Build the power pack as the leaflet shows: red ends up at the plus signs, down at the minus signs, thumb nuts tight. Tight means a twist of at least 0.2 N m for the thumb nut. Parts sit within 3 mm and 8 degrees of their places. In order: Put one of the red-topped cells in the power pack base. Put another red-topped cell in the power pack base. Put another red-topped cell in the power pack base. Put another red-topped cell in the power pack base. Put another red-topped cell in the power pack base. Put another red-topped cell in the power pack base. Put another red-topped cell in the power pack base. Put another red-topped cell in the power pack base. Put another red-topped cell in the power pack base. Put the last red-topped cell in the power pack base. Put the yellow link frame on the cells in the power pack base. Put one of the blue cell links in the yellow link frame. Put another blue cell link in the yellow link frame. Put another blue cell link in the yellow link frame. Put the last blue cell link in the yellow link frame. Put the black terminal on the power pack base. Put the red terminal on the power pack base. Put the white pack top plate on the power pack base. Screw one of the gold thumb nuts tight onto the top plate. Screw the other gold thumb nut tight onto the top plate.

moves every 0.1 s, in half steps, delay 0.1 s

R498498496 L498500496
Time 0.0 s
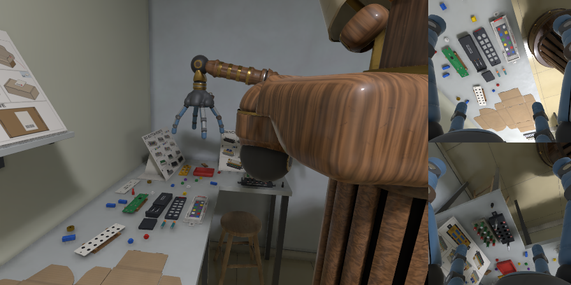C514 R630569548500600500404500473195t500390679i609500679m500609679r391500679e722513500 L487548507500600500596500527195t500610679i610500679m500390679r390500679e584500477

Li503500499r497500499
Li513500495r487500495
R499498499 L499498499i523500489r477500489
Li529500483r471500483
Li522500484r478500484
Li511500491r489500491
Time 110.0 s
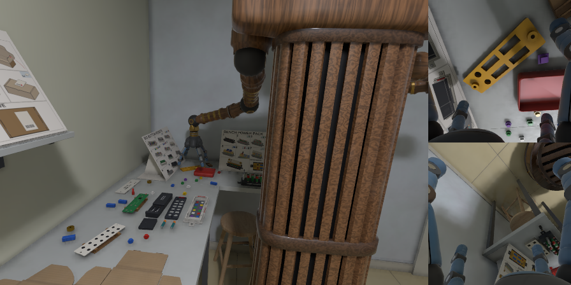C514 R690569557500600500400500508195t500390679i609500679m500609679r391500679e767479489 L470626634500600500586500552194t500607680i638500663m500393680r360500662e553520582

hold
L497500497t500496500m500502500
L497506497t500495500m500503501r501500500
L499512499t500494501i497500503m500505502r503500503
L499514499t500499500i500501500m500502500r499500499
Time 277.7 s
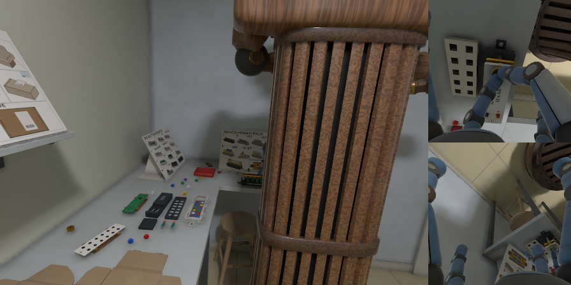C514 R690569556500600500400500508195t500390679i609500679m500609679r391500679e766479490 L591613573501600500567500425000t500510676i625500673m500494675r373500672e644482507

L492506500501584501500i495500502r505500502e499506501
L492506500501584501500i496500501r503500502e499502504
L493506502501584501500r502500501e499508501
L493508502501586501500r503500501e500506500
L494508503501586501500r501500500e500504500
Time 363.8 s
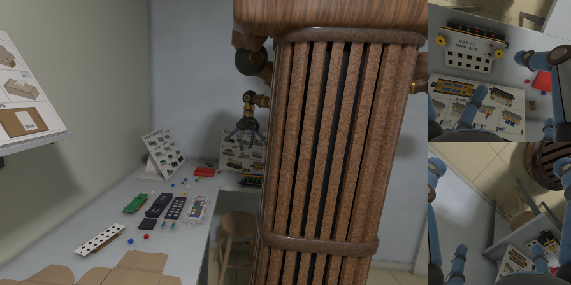C514 R690569557500600500400500508195t500390679i609500679m500609679r391500679e766479490 L552582574500600500438500421070t500545679i645500658m500456678r354500658e632524509

hold
hold
hold
hold
hold
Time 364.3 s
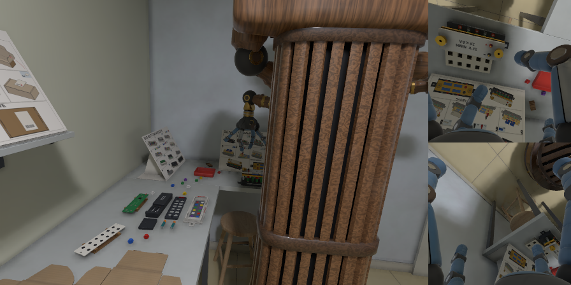C514 R690568557500600500400500508195t500390679i609500679m500609679r391500679e766479490 L552582574500600500438500421070t500545679i645500658m500456678r354500658e632524509

done
